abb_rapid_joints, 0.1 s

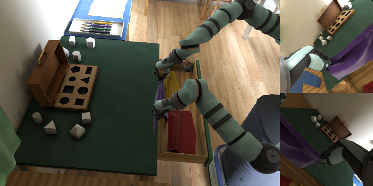R joints 123 39 -115 71 -101 55 -133, 686 -89 977, 0 0 -100, 100 -1 0, 0, tips 14 30 105, 18 42 106, 3 38 105. L joints 88 39 -52 73 81 -95 76, 687 116 976, 0 0 -100, -100 1 0, 0, tips 17 -42 100, 18 -50 104, 5 -26 98. Torso joints 186. Base. Camera 776 647 1728, 0 -65 -76, -100 -5 5
T_ROB_R: MoveAbsJ [123.4,39.4,-115.3,71.2,-101.2,54.7,-132.6], vmax, fine, tool0;
T_ROB_R: g_MoveTo 0.0;
T_ROB_R: Set_thumb [13.8,30.1,104.6];
T_ROB_R: Set_index [18.3,42.2,105.6];
T_ROB_R: Set_middle [3.4,38.0,105.3];
T_ROB_L: MoveAbsJ [88.4,39.1,-52.0,72.7,80.6,-95.2,76.2], vmax, fine, tool0;
T_ROB_L: g_MoveTo 0.0;
T_ROB_L: Set_thumb [16.7,-41.9,99.9];
T_ROB_L: Set_index [17.8,-50.2,103.9];
T_ROB_L: Set_middle [5.0,-26.2,97.7];
Set_torso [186.2];
Set_base [0.0,0.0,0.0];

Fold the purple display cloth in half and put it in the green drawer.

T_ROB_R: MoveAbsJ [127.0,43.1,-117.1,82.8,-105.1,55.2,-124.4], vmax, fine, tool0;
T_ROB_R: Set_thumb [19.6,72.7,76.8];
T_ROB_R: Set_index [13.2,12.3,86.1];
T_ROB_R: Set_middle [5.3,23.9,95.4];
T_ROB_L: MoveAbsJ [86.3,43.6,-52.1,84.2,84.4,-100.8,84.6], vmax, fine, tool0;
T_ROB_L: Set_thumb [18.6,-67.9,80.5];
T_ROB_L: Set_index [16.3,-27.0,92.2];
T_ROB_L: Set_middle [5.2,-24.9,96.6];
Set_base [-0.1,0.0,0.0];
